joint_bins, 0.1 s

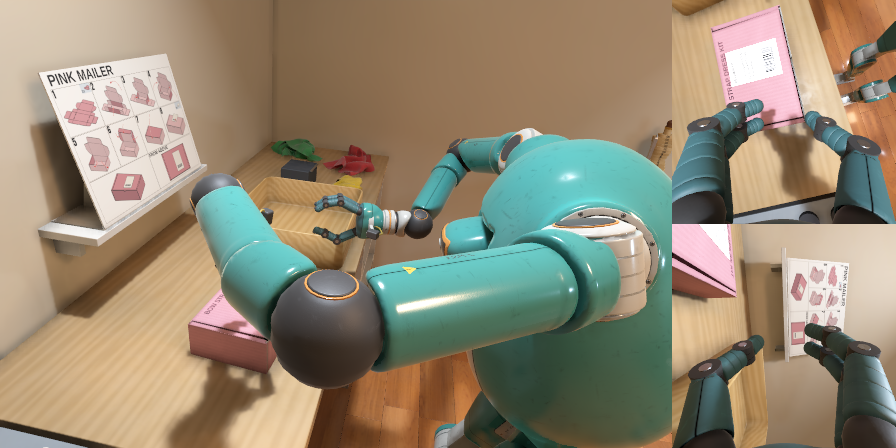R joints 40 75 -68 136 127 61 -70, 468 -201 182, 96 28 1, -2 2 100, 44, tips 0 -31 146, 12 30 147, -12 30 147. L joints 88 63 -68 96 110 -68 29, 501 113 185, -2 -47 -88, -95 29 -14, 46, tips 0 32 146, 12 -30 147, -12 -31 147. Torso joints 461. Base. Camera 240 730 635, 18 -88 -44, -97 -23 7

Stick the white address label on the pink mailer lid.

done
